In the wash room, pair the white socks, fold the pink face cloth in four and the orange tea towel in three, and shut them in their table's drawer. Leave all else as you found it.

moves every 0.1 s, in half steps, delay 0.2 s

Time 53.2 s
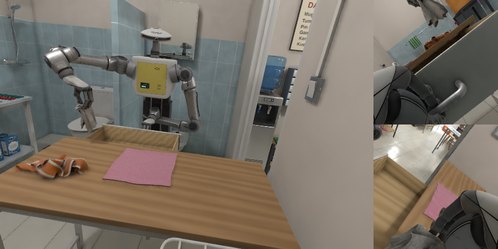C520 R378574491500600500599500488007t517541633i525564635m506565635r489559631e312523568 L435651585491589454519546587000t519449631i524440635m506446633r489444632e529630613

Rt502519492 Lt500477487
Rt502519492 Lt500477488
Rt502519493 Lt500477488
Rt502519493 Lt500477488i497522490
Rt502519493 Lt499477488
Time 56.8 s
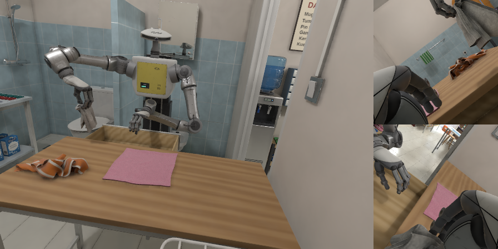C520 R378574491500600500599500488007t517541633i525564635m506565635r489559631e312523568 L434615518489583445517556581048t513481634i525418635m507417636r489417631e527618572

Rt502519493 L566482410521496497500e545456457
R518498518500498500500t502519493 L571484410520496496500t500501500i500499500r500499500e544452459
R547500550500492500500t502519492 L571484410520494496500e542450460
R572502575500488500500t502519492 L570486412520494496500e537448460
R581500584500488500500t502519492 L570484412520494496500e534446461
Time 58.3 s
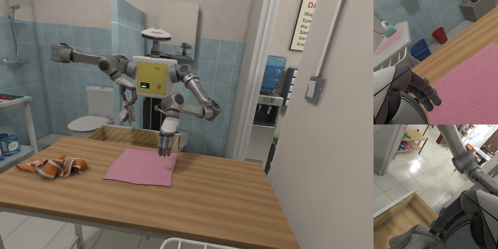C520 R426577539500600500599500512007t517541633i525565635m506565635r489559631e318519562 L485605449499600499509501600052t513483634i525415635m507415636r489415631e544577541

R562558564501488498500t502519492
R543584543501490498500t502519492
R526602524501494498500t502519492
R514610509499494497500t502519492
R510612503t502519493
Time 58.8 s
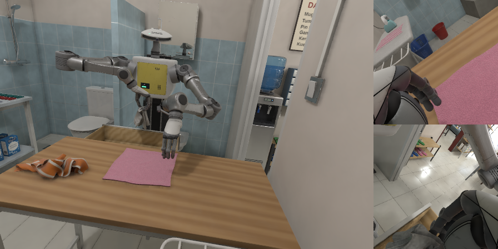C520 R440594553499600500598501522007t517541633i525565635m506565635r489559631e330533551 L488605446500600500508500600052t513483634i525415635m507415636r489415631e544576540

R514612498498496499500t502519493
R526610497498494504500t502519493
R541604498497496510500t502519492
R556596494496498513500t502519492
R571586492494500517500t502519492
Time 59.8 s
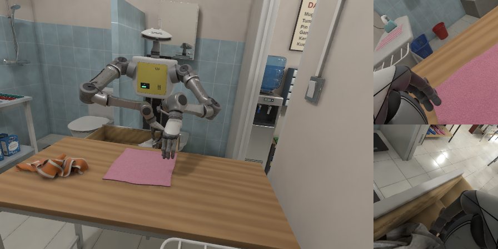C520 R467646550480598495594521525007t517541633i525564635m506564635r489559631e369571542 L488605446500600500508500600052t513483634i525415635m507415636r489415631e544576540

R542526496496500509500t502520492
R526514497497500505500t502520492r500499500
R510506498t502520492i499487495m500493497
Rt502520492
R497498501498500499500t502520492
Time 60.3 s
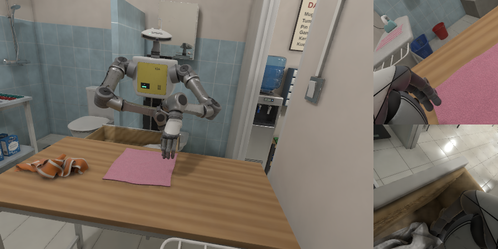C520 R477653549472596493592529525007t517540634i524564635m506564635r489558631e384574542 L488605446500600500508500600052t513483634i525415635m507415636r489415631e544576540

Rt502521492
Rt502521492
Rt502521492
Rt502521492
R496498503t502521492 L496498503
R495500502t502521492
Rt502521492
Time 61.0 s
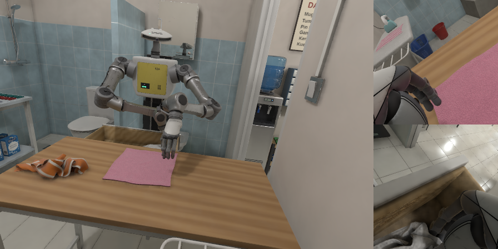C520 R477653549472596492592529525007t517540634i525563635m506564635r489558631e384574542 L487605446500600500508500600052t513483634i525415635m507415636r489415631e544576540

Rt502521492
R499498502t502521492
Rt502521492
Rt502521492
R499496502t502521492
R499496502501500498500t502520492
R501496503502500496500t501516494i498490497m500494498r500501500
R501496503500500496500t500506498i499496499m500498499r500504500
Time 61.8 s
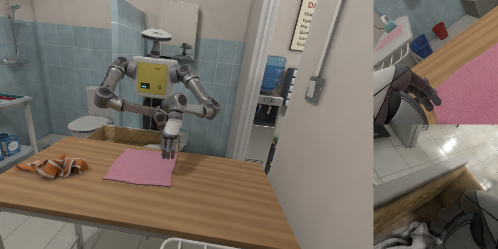C520 R477653549473596493593528525007t517540634i525563635m506564635r489558631e383574542 L487605446500600500508500600052t513483634i525415635m507415636r489415631e543576540

R500496500500500496500t499496500i500502500m500502500r500508500
R500496500502500496500i500501500m500501500r500506500
R502496501502500496500t499494500i500504499m500504500r500507500
R502496501500500496500t499497500i500502499m500502500r500502500
R499496502500500496500t499494500i500505499m500504500r500504500
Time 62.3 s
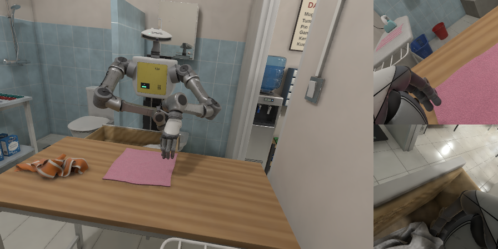C520 R477652549476597494594525525015t516535634i525566636m506566635r489566631e382574542 L487605446500600500508500600052t513483634i525415635m507415636r489415631e543576540

R499494502500500496500t500498500i500502500m500502500
R501494503502500496500t499496500i500504501m500504500r500506500
R501492503503500495500t500499500i500502501r500503500e496494498
R499474502503502490500t499496500i500505500m500505500r500505500
R494448499504504482500t500499500i500501500m500501500r500501500
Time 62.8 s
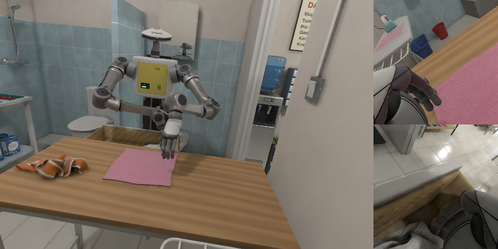C520 R478651549480598495595521525026t515529634i525571635m506572635r489572631e380574542 L487605446500600500508500600052t513483634i525415635m507415636r489415631e543576540

R487426496504508478500t499496500i500504500m500504500r500504500
R476414490505514476500t500499500i500501500m500501500r500501500
R470416488503524484500t499495500i500505500m500505500r500505500
R468426484502534492500t500499500i500501500m500501500r500501500
R463430480500538496500t499496500i500504500m500504500r500504500
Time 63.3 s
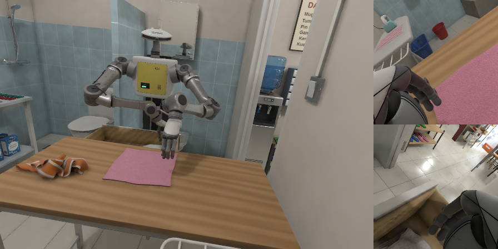C520 R475633547497600499599503514033t515526634i525576635m506576635r489576632e365571543 L487605446500600500508500600052t513483634i525415635m507415636r489415631e543576540

R455430474499540497500t500499500i500501500m500501500r500501500
R452436461501540498500t499497500i500503500m500503500r500503500
R455446447501538498500t500499500i500501500m500501500r500501500
R464464442500538500500t500497500i500502500m500502500r500502500
R473478445500538500500t500499500i500501500m500501500
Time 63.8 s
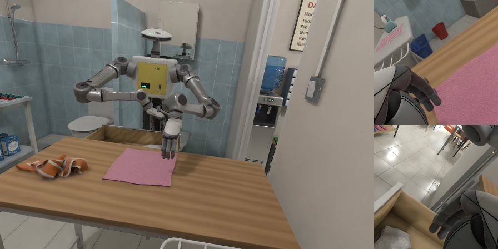C520 R464616537500600500598500479041t514522634i525579635m506580635r489580632e351569546 L487605446500600500508500600052t513483634i525415635m507415636r489415631e544576540

R475486437500538500500t500498500i500502500m500502500r500502500
R474490425498538499500i500501500m500501500
R472492420497540501500t500498500i500501500m500501500
R471490419499540502500i500501500
R471490419500538500500m500501500r500501500
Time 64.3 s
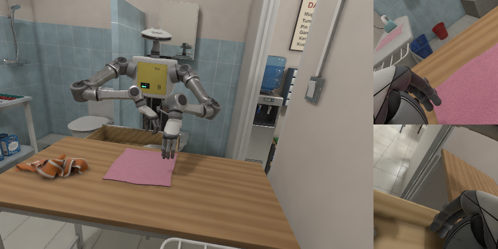C520 R457612518500600500584500445045t514520634i525581635m506581635r489582632e348569548 L487605446500600500508500600052t513483634i525415635m507415636r489415631e544576540

R473490418498538499500t500499500i500501500m500501500e510494494
R473492418497540501500e513492491
R473490418497540501500t500499500i500501500m500501500r500501500
R473490418497538501500
R471490417497538501500t500499500i500501500m500501500r500501500
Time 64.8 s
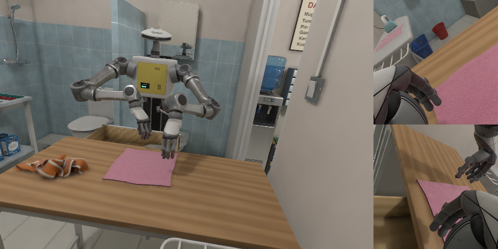C520 R449610495500600500559500419047t513519634i525582635m506583635r489583632e351568546 L487605446500600500508500600052t513483634i525415635m507415636r489415631e544576540

R471488417497540501500t500499500
R473490418500540500500t500499500i500501500m500501500r500501500
R473490418500538500500t500499500
R473490418497538501500t500499500i500501500m500501500r500501500e543484481
R473490418497538501500t500499500r500501500e547480481
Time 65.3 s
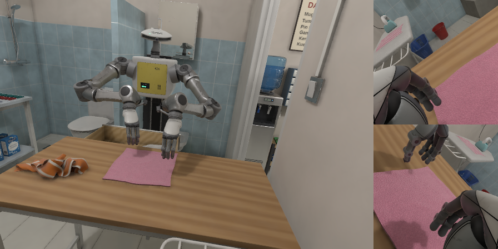C520 R442607473500600501526501403050t513518634i525584635m506584635r489584632e359566543 L487605446500600500508500600052t513483634i525415635m507415636r489415631e544576540

R472490420497538501500t500499500i500501500m500501500e553482482
R476490430497534501500r500501500e553484483
R481492444497528501500
R489494468497516501500
hold
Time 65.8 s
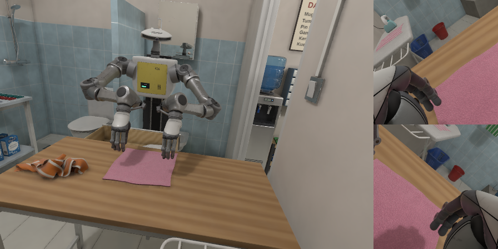C520 R436606453500600501494501400051t513517634i525585635m507585635r489585632e370561539 L487605446500600500508500600052t513483634i525415635m507415636r489415631e544576540

R499496502
R498498504
R499502502 L499502502
R500530500 L499530502
R500562496 L498560499500498500500
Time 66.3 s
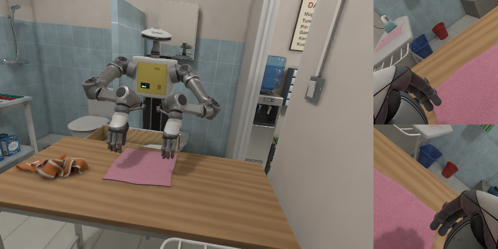C520 R435605451500600500492500400052t513517634i525585635m507585635r489586632e372561538 L487605446500600500508500600052t513483634i525415635m507415636r489415631e544576540

R499568497500498500500 L498568499
R498556499 L497556501
R499538502 L500540504e495514506
R498528504 L498526504
R498514504 L499512502
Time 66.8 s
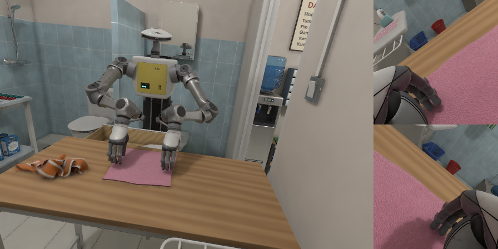C520 R436620450500600500493500400052t513517634i525585635m507585635r489586632e375569540 L487620446500600500507500600052t513483634i525415635m507415636r489415631e542583543

hold
Rt500499500 L499506502
Rt500501500i500499500m500499500r500498500 Lt500499500i500501500m500501500r500501500
Rt500503500i499498500r500496500 Lt500496500i500502500r500504500
Rt501512498i499493499m500497499r500494500 Lt501487498i500507499m500503499r500506500
Rt501521497i499489499m500494499 Lt502479496i499511498m500506499
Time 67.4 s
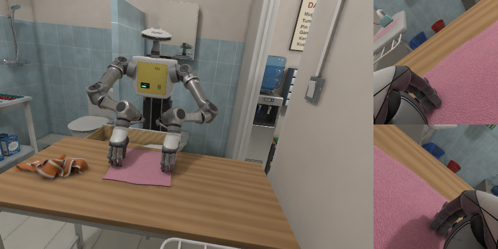C520 R436622450500600500493500400051t513517634i525585635m507585635r489584632e375569541 L487621446500600499507501600051t513483634i525416635m507415635r489416631e542583543

Rt502523495i499487498m500493499r500497500 Lt502477495i499513498m499508499r500504500
Rt501517496i499489498m500493499r500496500 Lt501483496i499511498m499507499r500504500
Rt500511497i500490498m500492499r500494500 Lt500490498i500509499m500507500r500505500
Rt499505499r500494500 Lt499495499i500507499m500505500r500506500
Rt499503500i500495500m500495500r500495500 Lt499497500i500506500m500505501r500505500
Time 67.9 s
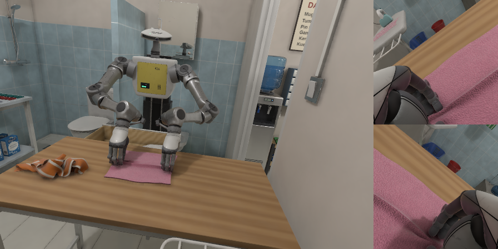C520 R436622450500600500493500400014t518542629i524570633m507576633r489576632e375570541 L487622446500600499507501600014t518458629i524430633m506425633r489424631e542583543

Rt499503500i500495500m500496501r500495500 Lt499497500i500505500m500504500r500505500
Rt499504499m500496500 Lt499497499i500505499m500504500r500504500
Rt499506499i499494499m500495500r500496500 Lt499495499i499506499m500504500r500505500
Rt499507498i499494498m500495499r500497500 Lt499494499i499506499m500504500
Rt500508497i499493498r500497500 Lt499493498i499507498
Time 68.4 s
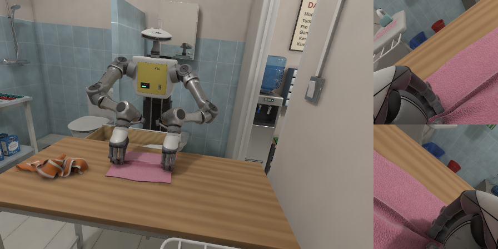C520 R436622450500600500493500400007t518544630i524566634m507569634r489569632e375570541 L487622446500600499507501600006t518455629i524434633m507431633r489431631e542583543

Rt500509497i499492498m500496499r500497500 Lt500492497i499508497m500505499r500503500
Rt500509497 Lt500491497i499509497
Rt500509497i499492498m500496500 Lt500492497
Rt500510496i499491497m500495499r500498500 Lt500491497m500504499r500501500
R496498503t500510496 L501500503t500491497i499510497m500505499r500501500
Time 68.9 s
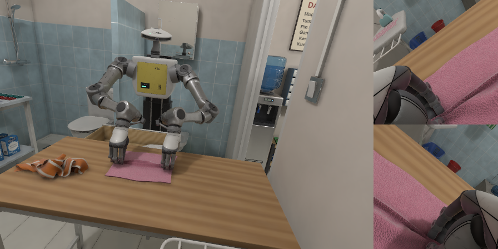C520 R436622450500600500493500400004t518545631i524565634m507566634r489565632e375570541 L487622446500600499507501600004t518454630i524435634m507433634r489436631e542583543

R496496503t500511496i499490497r500498500 L501498503t500491497
Rt500511496 L498496504t500491497r500501500
R499494502t500511496 L498496504t500490496i499511497m499505498r500502500
Rt500512496m499495499r500499500 L499494502t500490496
R498494504t500512496 Lt500489496m500505498
R498494504t500512496i499489497 L501494503t500489496i499511496m500505498r500501500
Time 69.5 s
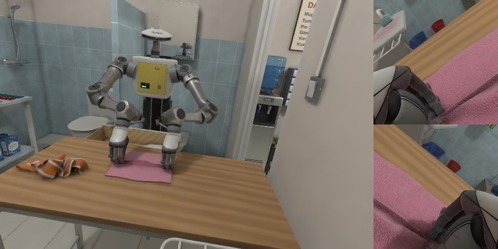C520 R436621450500600500493500400004t518545631i524565634m507566634r489563632e375569541 L487621446500600500507500600003t518454631i524436635m506434634r489438631e542583543

R498478504t500513495m500494498r500499500 L498478504t500488495m500506498
R498456504t501513495e495474491 L498458504t500488495r500501500
R496428503t501514494i499488496m500494498r500498500 L498428504t500488495
R496410503t501514494 L499408502t500488495i499512496
R499432502t501514494m500494498 L499432502t500488495
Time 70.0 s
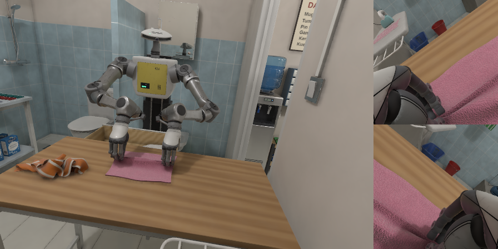C520 R435613450500600500493500400003t518545632i524564635m506565635r489561632e373565539 L487613446500600500507500600002t518454631i524436635m506435634r489439631e543579541

R499472502t501514494 L499470502t500488495
Rt501515495 L499496502t500487495r500501500
Rt501515494i499488496m500493497r500499500 Lt500487495m500506498
Rt501515494 Lt501487495
Rt501515493 Lt501487495
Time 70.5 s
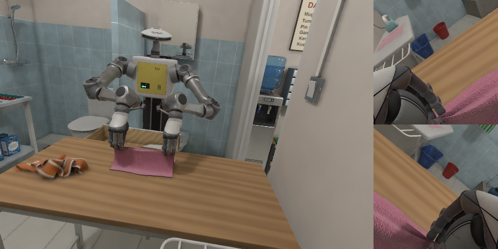C520 R436604450500600500493500400003t518545632i524564635m507565635r489560632e373561538 L488604446500600500507500600002t518454631i525436635m506435635r489440631e543576539

Rt501515493i499487495r500499500 Lt501487495i498512496
Rt501515493 Lt501487495
Rt501515494 Lt501486495m500506498r500501500
Rt501516494 Lt501486495
R487484498t501516494 L488482497500502500500t501486494i498513495m500507497
R467452490500504500500t501515494 L466452483500504500500t501486494r500501500
R448428484498506499500t501515494 L447428472500506500500t501486494
